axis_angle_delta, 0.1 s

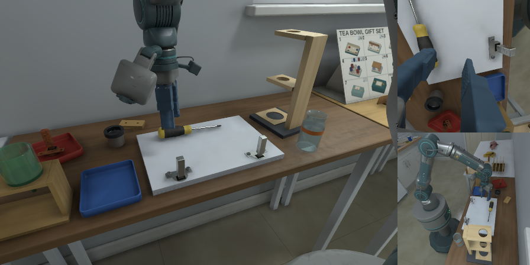R 535 35 107, -10 2 -99, -80 60 9, 48. Base. Camera 88 210 378, 73 -43 -53, -50 -86 1

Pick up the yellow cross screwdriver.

position: 3.1 -0.9 -0.6; rotation: 0.02 -0.22 0.98 19.3
base: 0.0 0.0 0.0
